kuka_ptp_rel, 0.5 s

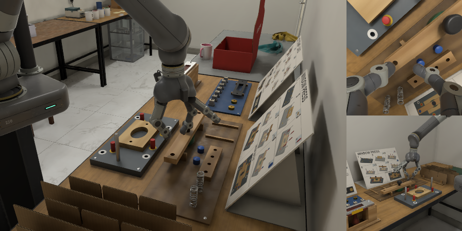R joints -18 25 16 109 -20 51 -43, 498 284 921, 2 6 -100, 39 92 6, 30, tips 0 -28 176, 30 125 157, 0 26 178, -30 125 157. Torso joints 720. Base. Camera 960 -312 1364, -55 69 -46, 78 63 2

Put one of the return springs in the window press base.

PTP_REL {A1 8.21, A2 10.07, A3 1.10, A4 -15.24, A5 -5.32, A6 8.03, A7 -24.86}
GRIP(30.5)
